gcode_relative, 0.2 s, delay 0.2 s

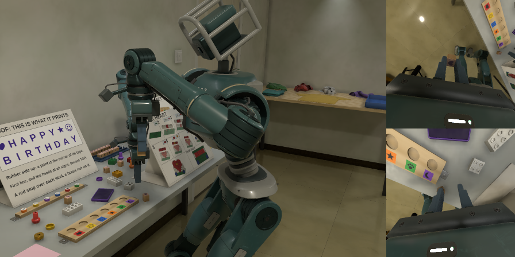R 314 -105 80, 1 -1 -100, -1 -100 1, 34. L 342 302 341, -1 0 -100, -8 -100 0, 19. Base. Camera 442 1188 633, -25 -93 -27, -97 25 2

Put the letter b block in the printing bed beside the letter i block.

T1 G91 G1 X-4.3 Y7.0 Z-4.1 A0.0 B-0.1 C2.4 S34.0
T2 G91 G1 X0.0 Y0.0 Z0.0 A0.0 B0.0 C0.0 S10.7
